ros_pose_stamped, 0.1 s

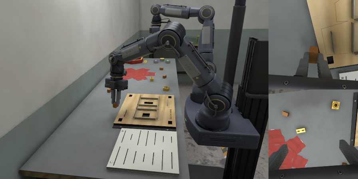R 373 -362 276, 0 0 -100, 0 100 0, 110. L 546 142 64, 6 17 -98, -95 32 0, 17. Base. Camera 282 1065 512, 16 -91 -37, -99 -17 -3
right_pose: {position: {x: 0.3732, y: -0.3619, z: 0.2761}, orientation: {x: 0.000, y: -1.000, z: 0.000, w: 0.001}}
right_gripper: {position: 0.1100}
left_pose: {position: {x: 0.5462, y: 0.1422, z: 0.0641}, orientation: {x: -0.582, y: 0.808, z: 0.052, w: 0.075}}
left_gripper: {position: 0.0167}
base: {forward: 0.0000, left: 0.0000, turn_left: 0.000}

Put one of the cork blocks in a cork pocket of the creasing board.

right_pose: {position: {x: 0.3732, y: -0.3619, z: 0.2761}, orientation: {x: 0.000, y: -1.000, z: 0.001, w: 0.000}}
left_pose: {position: {x: 0.5258, y: 0.1789, z: 0.0618}, orientation: {x: -0.646, y: 0.758, z: 0.058, w: 0.068}}
left_gripper: {position: 0.0000}
base: {forward: 0.0000, left: 0.0001, turn_left: 0.000}
